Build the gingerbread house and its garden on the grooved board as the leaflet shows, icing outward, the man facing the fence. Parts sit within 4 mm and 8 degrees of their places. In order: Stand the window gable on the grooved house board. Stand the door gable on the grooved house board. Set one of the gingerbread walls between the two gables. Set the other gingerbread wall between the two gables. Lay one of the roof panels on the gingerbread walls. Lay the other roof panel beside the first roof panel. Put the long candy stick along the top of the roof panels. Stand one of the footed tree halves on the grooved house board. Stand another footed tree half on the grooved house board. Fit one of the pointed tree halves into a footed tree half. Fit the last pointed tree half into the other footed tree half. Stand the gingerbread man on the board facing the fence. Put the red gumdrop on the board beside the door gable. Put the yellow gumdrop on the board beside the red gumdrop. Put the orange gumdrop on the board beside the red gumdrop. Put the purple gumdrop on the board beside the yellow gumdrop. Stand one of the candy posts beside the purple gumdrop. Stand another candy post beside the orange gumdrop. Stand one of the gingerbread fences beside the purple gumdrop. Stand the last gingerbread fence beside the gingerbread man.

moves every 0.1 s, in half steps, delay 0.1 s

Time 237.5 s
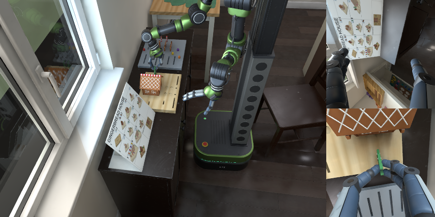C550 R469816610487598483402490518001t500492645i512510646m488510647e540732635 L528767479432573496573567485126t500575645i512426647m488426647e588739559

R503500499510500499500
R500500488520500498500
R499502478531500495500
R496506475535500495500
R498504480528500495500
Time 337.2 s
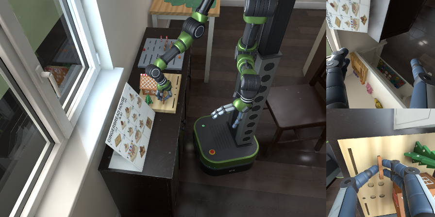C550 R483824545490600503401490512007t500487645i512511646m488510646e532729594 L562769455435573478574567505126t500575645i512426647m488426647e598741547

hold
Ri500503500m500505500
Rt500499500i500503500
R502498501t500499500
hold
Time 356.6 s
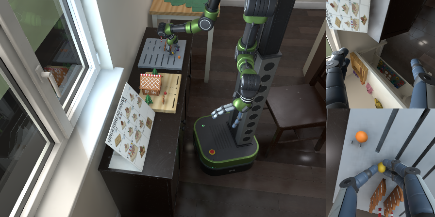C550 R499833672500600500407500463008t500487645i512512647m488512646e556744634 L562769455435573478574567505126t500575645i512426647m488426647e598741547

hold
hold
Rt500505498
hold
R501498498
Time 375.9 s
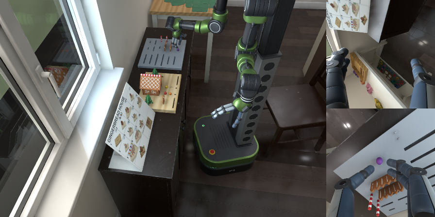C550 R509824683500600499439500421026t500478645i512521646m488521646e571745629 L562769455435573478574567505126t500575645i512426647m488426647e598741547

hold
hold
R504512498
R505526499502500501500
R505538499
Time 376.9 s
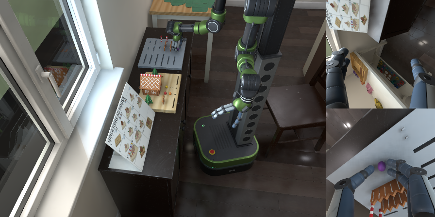C550 R510832683500600500438500421026t500478645i512521646m488521646e569745630 L562769455435573478574567505126t500575645i512426647m488426647e598741547

hold
Rt500504500i500496500m500496500
Ri500495500
Rt500505500m500495500
R502500501t500504500i500495500m500495500
Rt500504500i500495500m500495500
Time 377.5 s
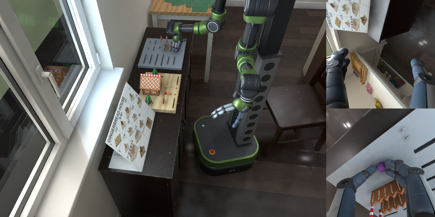C550 R510833683500600500438500421015t500483645i512516646m488516646e569745630 L562769455435573478574567505126t500575645i512426647m488426647e598741547

Rt500504500i500495500m500495500
Rt500505500i500495500m500495500
Rt500499500i500500499m500495500
Rt500501499i500498499m500499499
Rt500505498i500496499m500498499
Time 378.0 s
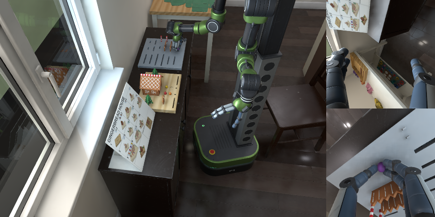C550 R510833683500600500438500421010t500485646i512513646m488511647e569745630 L562769455435573478574567505126t500575645i512426647m488426647e598741547

Rm500499499
hold
Rt500504499m500498499
Ri500496498
Rm500497499
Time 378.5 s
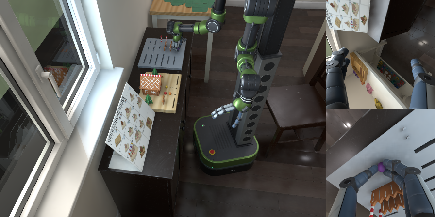C550 R510833683500600500438500421009t500486645i512513647m488512646e569745630 L562769455435573478574567505126t500575645i512426647m488426647e598741547

hold
hold
R501480491
R499464481500494500500
R494462446499482502500
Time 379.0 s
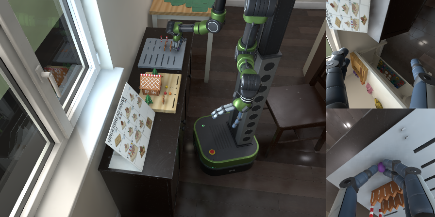C550 R510830682500600500439500421009t500486645i512513647m488511646e570745629 L562769455435573478574567505126t500575645i512426647m488426647e598741547

R488472410499468502500t500505498
R483486377500456500500m500497499
R481490362500450500500i500495499
R480494355500446500500
R479494352497446501500i500495498
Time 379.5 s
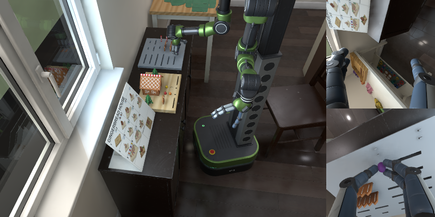C550 R506827659500600501464501407008t500487645i512513647m488512646e581745626 L562769455435573478574567505126t500575645i512426647m488426647e598741547

R480494350497446501500m500496499
R479494349497446501500
R479494349497446501500
R478494351497446501500
R478494351497446501500
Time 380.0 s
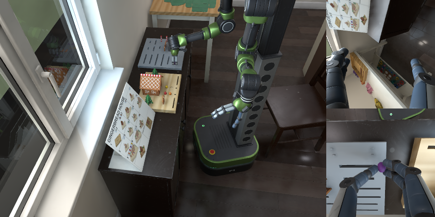C550 R503825629500600501501501400008t500487645i512513647m488511647e583745629 L562769455435573478574567505126t500575645i512426647m488426647e598741547

R477494348498446499500
R479494349498446499500
R479494349498446499500
R478494351497446501500
R477496355497448501500
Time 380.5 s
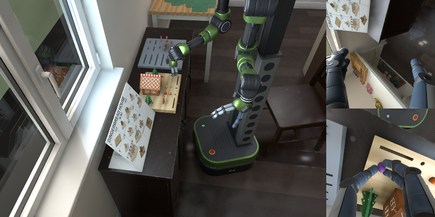C550 R498824598500600502538502408008t500487645i512513647m488511647e574746627 L562769455435573478574567505126t500575645i512426647m488426647e598741547

R481504373498454499500
R486514400498464499500
R492522438498476499500
R497526468
hold
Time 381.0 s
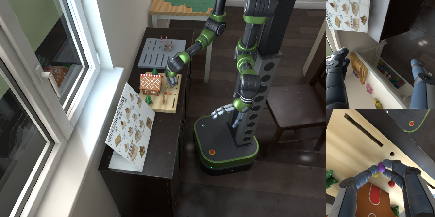C550 R496827579500600501559501419008t500487645i512513647m488511647e566745620 L562769454435573478574567505126t500575645i512426647m488426647e598741547

R503510499
hold
hold
hold
R501502503497500501500
R501506503
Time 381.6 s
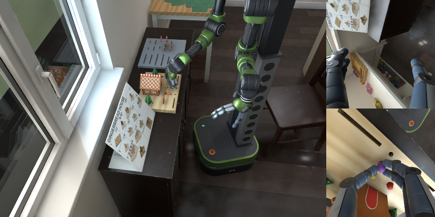C550 R496829579500600501560501420008t500487645i512513647m488511647e566745620 L562769455435573478574567505126t500575645i512426647m488426647e598741547

R501508503
hold
R502506501
Rt500503499i500496499m500497499
R502504501t500501500i500499500m500499500
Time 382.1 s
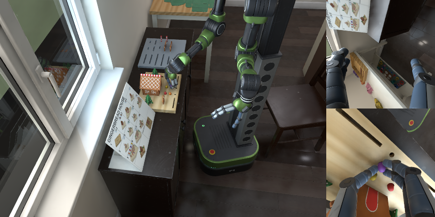C550 R496830579500600500560500420008t500487645i512513647m488511647e566745620 L562769455435573478574567505126t500575645i512426647m488426647e598741547

Rt500499500i500501500m500501500
Rt500498500i500502500m500502500
Rt500497500i500504500m500504500
Rt500495500i500505500m500505500
Rt500494500i500506500m500507500
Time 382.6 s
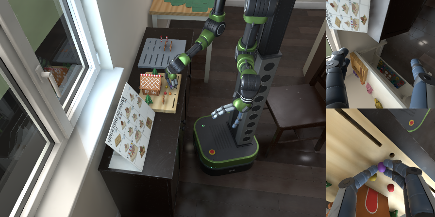C550 R496830579500600500560500420013t500484645i512515647m488514647e566745620 L562769455435573478574567505126t500575645i512426647m488426647e598741547

Rt500494500i500505500m500504500
Ri500504500
Rt500497500
Rm500501500
Rt500501500i500499500m500499500
Rt500505499i500496499m500497499
Rt500506499m500496499
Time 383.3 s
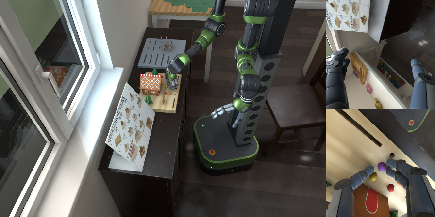C550 R496830579500600500560500420024t500478645i512521646m488518647e566745620 L562769455435573478574567505126t500575645i512426647m488426647e598741547

Ri500496499
Rt500499501i500501501m500503501
hold
R502488501t500498501i500501501m500502501
R502470501m500501500
R501454514499504502500
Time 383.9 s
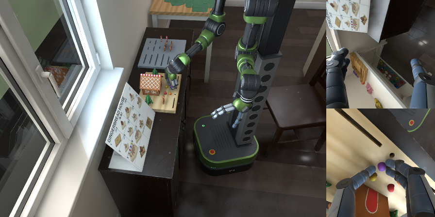C550 R496830579500600500560500420020t500481645i512519647m488518647e567745620 L562769455435573478574567505126t500575645i512426647m488426647e598741547

R501450538500510500500
R500458572498520499500
R497470605498528499500
R495482629498536499500
R494488642498538499500
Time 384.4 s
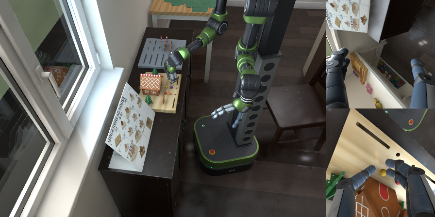C550 R495822588500600498552499415020t500481645i512518647m488518647e571745625 L562769455435573479574567505126t500575645i512426647m488426647e598741547

R494490647498540499500
R495490648498540499500
R496490646498540499500
R495490645500540500500
R495492645500540500500
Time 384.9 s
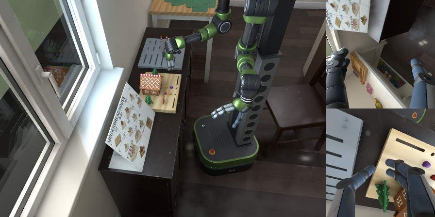C550 R493819620500600496524496403020t500481645i512518647m488518647e579745628 L562769455435573478574567505126t500575645i512426647m488426647e598741547

R494492647500540500500
R494490647500540500500
R494490647500540500500
R494490647500542500500
R494492647498542499500
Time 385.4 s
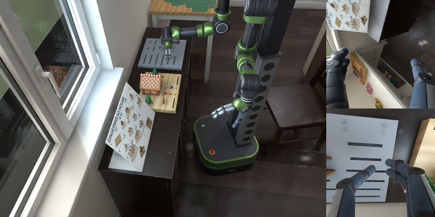C550 R491818650499600494496494400020t500481645i512518647m488518647e574746627 L562769455435573478574567505126t500575645i512426647m488426647e598741547

R493490648500540500500
R493490648500540500500
R494490647500540500500
R494490647500540500500
R494490647500540500500
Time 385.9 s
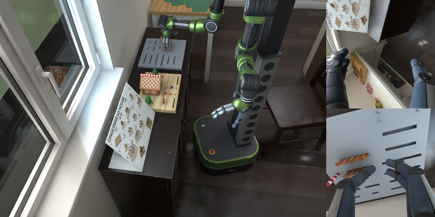C550 R489816680497600492468492406020t500481645i512518647m488518647e561744633 L562769455435573478574567505126t500575645i512426647m488426647e598741547

R494488647500540500500
R495490640499538502500
R496492627499536502500
R499500601500528500500
R500510567500520500500
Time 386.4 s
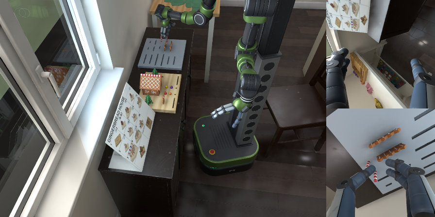C550 R487815706495600492445490417020t500481645i512518647m488518647e548740646 L562769455435573478574567505126t500575645i512426647m488426647e598741547

R502514536
R501510514
hold
hold
hold
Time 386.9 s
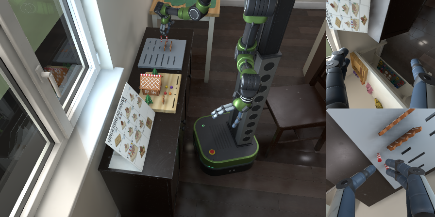C550 R486817715494600492438490422020t500481645i512518647m488518647e543737653 L562769455435573478574567505126t500575645i512426647m488426647e598741547

hold
R504518498
R504536498502502501500
R505544496
R504538498
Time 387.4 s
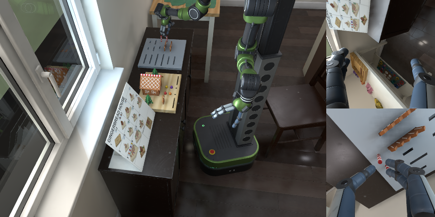C550 R487822715494600493438491422020t500481645i512518647m488518647e542736653 L562769455435573478574567505126t500575645i512426647m488426647e598741547

hold
R503510499
hold
Rt500504500i500496500m500496500
Rt500505500i500495500m500495500
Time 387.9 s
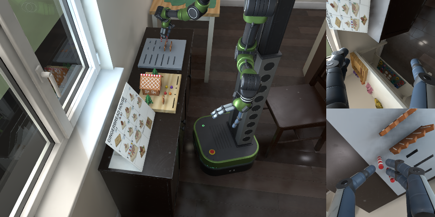C550 R487825715494600493438491422019t500481645i512518647m488518647e541736654 L562769455435573478574567505126t500575645i512426647m488426647e598741547

Rt500505500i500495500m500495500
Rt500505500i500495500m500495500
Rt500505500i500495500m500495500
Rt500505500i500494500m500495500
Rt500505500i500494500m500495500
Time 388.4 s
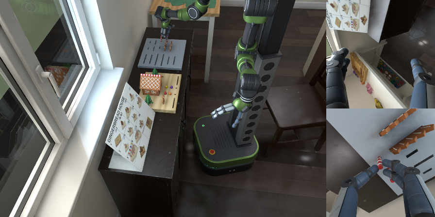C550 R487825715494600493438491422004t500489646i512511647m488510647e541735654 L562769455435573478574567505126t500575645i512426647m488426647e598741547

Rt500500499i500499500m500495500
Rt500502499i500497499m500499500
Rt500505497i500494497m500498498
Rt500508497i500493497m500497498
hold
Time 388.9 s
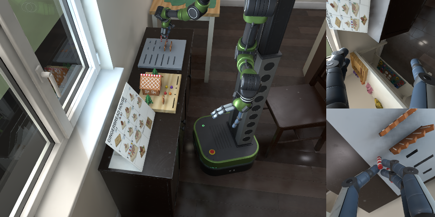C550 R487825715494600493438491422000t500490645i512510647m488506646e541736654 L562769455435573478574567505126t500575645i512426647m488426647e598741547

Ri500493497
Rt500505498i500492497
hold
hold
R501478498
R501456498
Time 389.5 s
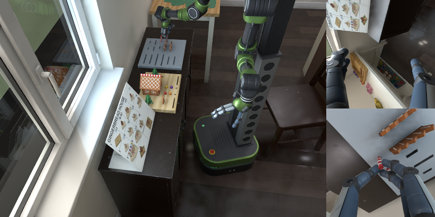C550 R487825715494600493438491422000t500491645i512510647m488504645e541736654 L562769455435573478574567505126t500575645i512426647m488426647e598741547

R501430494500498500500
R505418484500494500500
R508422449500486500500
R512436412500476500500
R513462378500468500500
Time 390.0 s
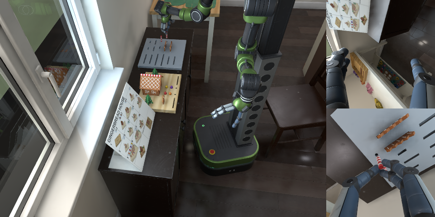C550 R487810709494600493443491419000t500492645i512510647m488504645e549740646 L562769455435573478574567505126t500575645i512426647m488426647e598741547

R516482361500462500500
R516496352498460499500
R517502351498460499500
R517506351498460499500
R518506353500460500500
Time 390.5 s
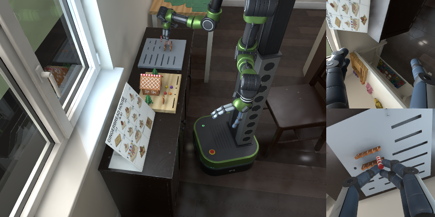C550 R490808682497600492464491407000t500492645i512510647m488504645e561744634 L562769455435573478574567505126t500575645i512426647m488426647e598741547

R518506353500460500500
R516506352497460501500
R516506352497460501500
R516506352497460501500
R516506352497460501500
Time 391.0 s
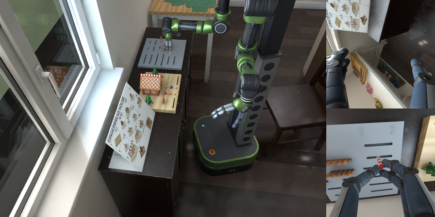C550 R494810649499600492494492400000t500492645i512510647m488504645e579745626 L562769455435573478574567505126t500575645i512426647m488426647e598741547

R516506352498460499500
R516506352498460499500
R516506352498458499500t500504499i500491496
R516506352497460501500
R514506351496460500500
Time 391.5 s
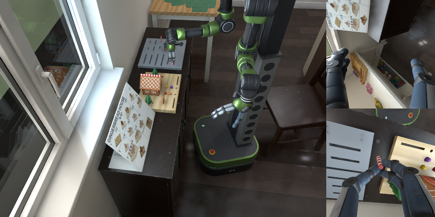C550 R498811619502600493523492403000t500491645i512510647m488504645e583745630 L562769455435573478574567505126t500575645i512426647m488426647e598741547

R514506351496460500500
R514506351497460498500
R515506354498460499500
R515506358498462499500
R513514378497466501500
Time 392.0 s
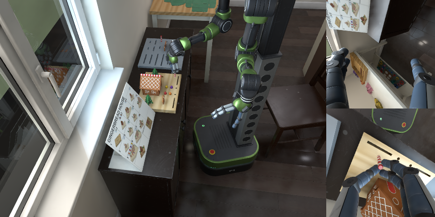C550 R501812589505600493549492413000t500491645i512510647m488504645e576745629 L562769455435573478574567505126t500575645i512426647m488426647e598741547

R509524404498474499500
R507530440498484499500
R504528470
R502518489
hold
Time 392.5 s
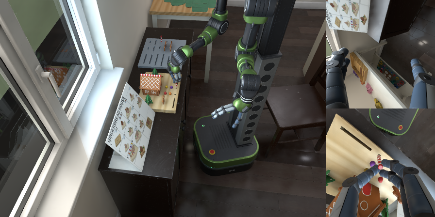C550 R503817577506600493559491420000t500491645i512510647m488504645e571745625 L562769455435573478574567505126t500575645i512426647m488426647e598741547

hold
R502500501
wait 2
R502502501498498503500
R502504501
R502506501
R502506501498500503500
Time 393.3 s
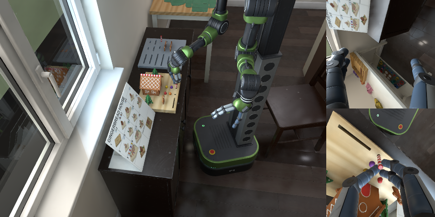C550 R503818576505600492560491420000t500491645i512510647m488504645e572745625 L562769455435573478574567505126t500575645i512426647m488426647e598741547

R502508501
R502508501
R502508501
R502508501
R502508501
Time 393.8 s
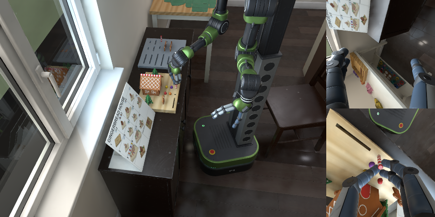C550 R503820576504600492560491420000t500491645i512510647m488504645e572745626 L562769455435573478574567505126t500575645i512426647m488426647e598741547

R503508499
hold
hold
hold
hold
R502504501
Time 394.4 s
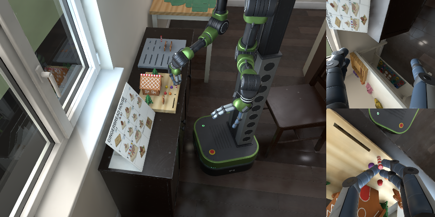C550 R503821576504600492560491420000t500491645i512510647m488504645e572745625 L562769455435573478574567505126t500575645i512426647m488426647e598741547

R502510501
R502514501
R501514503t500504499i500494498
Rt500501499i500498499
Rt500499500i500501500m500501500
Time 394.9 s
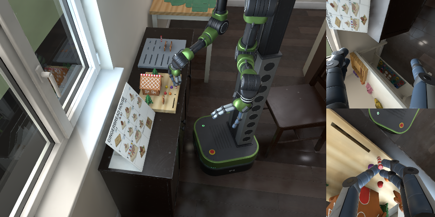C550 R503823576504600492560491420000t500491646i512510647m488504645e572745625 L562769455435573478574567505126t500575645i512426647m488426647e598741547

R502500501t500498500i500502500m500503500
Rt500496500i500503500m500504500
Rt500495500i500504500m500505500
Rt500492500i500507499m500510501
Ri500505499m500510501
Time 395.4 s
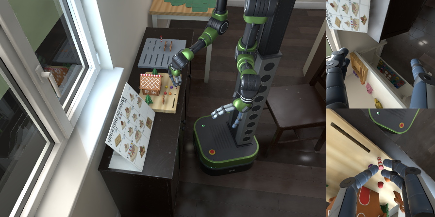C550 R503824576504600492560491420011t500485645i512515647m488510645e572745625 L562769455435573478574567505126t500575645i512426647m488426647e598741547

hold
Ri500501500m500504501
Rm500502501
hold
hold
R502478501
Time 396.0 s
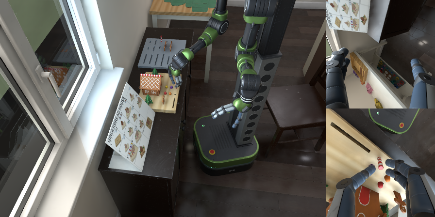C550 R503824576504600492560491420020t500481646i512518646m488518647e572745625 L562769455435573478574567505126t500575645i512426647m488426647e598741547

R500460504
R497448526500506500500
R491454555501512498500
R484468595501520498500
R480482622500526500500
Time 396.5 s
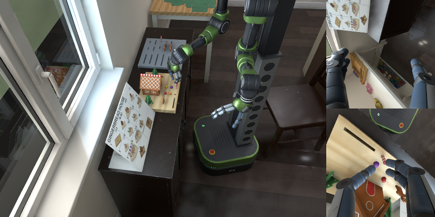C550 R501816583504600492555491417020t500481646i512518646m488518647e575746628 L562769455435573479574567505126t500575645i512426647m488426647e598741547

R476492641500530500500
R477498648502532501500
R476498650503532499500
R476498650502532501500
R476498650502532501500
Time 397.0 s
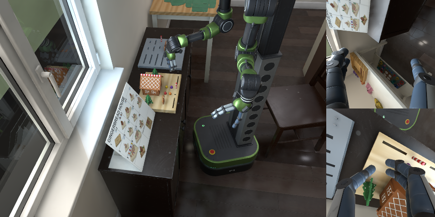C550 R495814613502600490536490407020t500481646i512518646m488518647e581745630 L562769455435573478574567505126t500575645i512426647m488426647e598741547

R476498650502532501500
R476498650503532499500
R476498650503532499500
R476500650503532499500
R475500652502532501500
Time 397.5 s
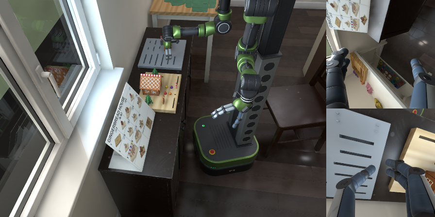C550 R490814643501599490514490402020t500481646i512518646m488518647e577745627 L562769455435573478574567505126t500575645i512426647m488426647e598741547

R473498651502532501500
R473498651503532499500
R475498652503532499500
R475498652503532499500
R475496652503532499500
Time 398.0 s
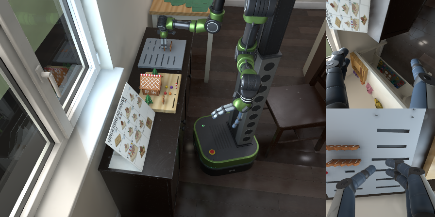C550 R484814671499599490494490401020t500481646i512518646m488518647e566745630 L562769455435573478574567505126t500575645i512426647m488426647e598741547

R474496649501532498500
R474496649501532498500
R475496647500532500500
R477496639502530501500
R480500622502528501500
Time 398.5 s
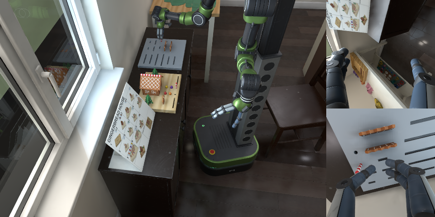C550 R477814704497599490470489405020t500481646i512518646m488518647e544739647 L562769455435573478574567505126t500575645i512426647m488426647e598741547

R487508590503520499500
R494516554503512499500
R499514525
R500508507502502501500
hold
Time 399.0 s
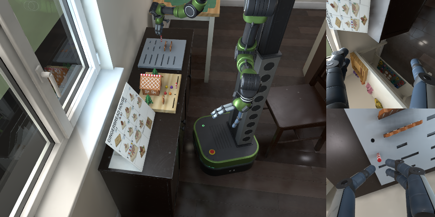C550 R475817716497600491461490409020t500481646i512518646m488518647e536733656 L562769455435573478574567505126t500575645i512426647m488426647e598741547

hold
hold
R504518498
R504536498502500501500
R504544498
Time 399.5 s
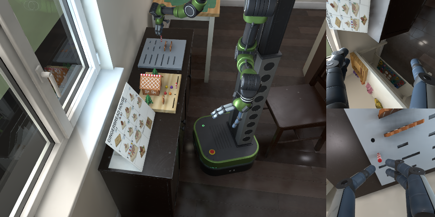C550 R475819716496600491461490409020t500481646i512518646m488518647e535732656 L562769455435573478574567505126t500575645i512426647m488426647e598741547

R504538498
R502522497
hold
hold
Rt500504500i500496500m500496500
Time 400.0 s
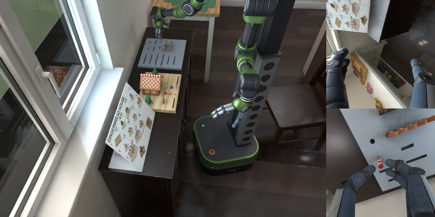C550 R475825716496600492461491408020t500481646i512518646m488518647e533731657 L562769455435573478574567505126t500575645i512426647m488426647e598741547

Rt500505500m500495500
R503500499t500505500i500495500m500495500
Rt500505500i500495500m500495500
Rt500505500i500495500m500495500
Rt500505500i500495500m500495500
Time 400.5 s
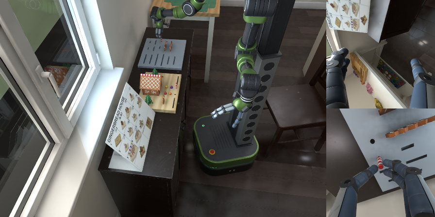C550 R475825716496600492461491408006t500488646i512512647m488511647e533731658 L562769455435573478574567505126t500575645i512426647m488426647e598741547

Rt500505500i500495500m500495500
Rt500500499i500500499m500495500
Rt500503498i500497498m500498499
Rt500506497i500494498m500497498
Ri500494498
